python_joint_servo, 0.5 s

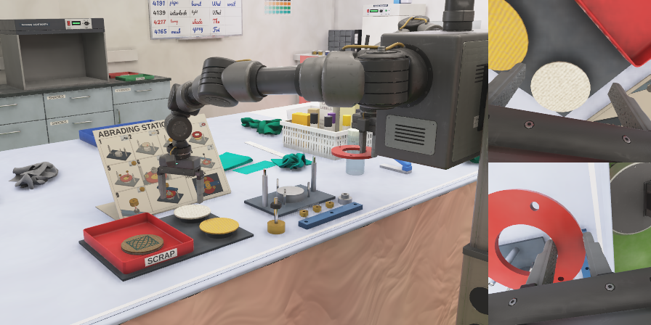R joints 103 31 -112 130 -71 -2 99, 407 -212 173, 0 0 -100, -100 6 0, 35. L joints 88 21 -117 44 -69 18 53, 663 342 97, 0 0 -100, 90 44 0, 110. Torso joints 787. Base. Camera -500 1137 596, 72 -64 -28, -67 -74 -2
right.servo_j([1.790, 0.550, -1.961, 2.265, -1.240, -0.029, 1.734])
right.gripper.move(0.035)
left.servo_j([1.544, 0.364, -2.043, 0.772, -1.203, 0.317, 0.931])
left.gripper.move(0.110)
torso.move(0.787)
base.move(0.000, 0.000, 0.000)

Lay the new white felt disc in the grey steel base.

right.servo_j([1.791, 0.554, -1.961, 2.268, -1.240, -0.034, 1.733])
right.gripper.move(0.023)
left.servo_j([1.538, 0.322, -2.047, 0.732, -1.208, 0.330, 0.936])
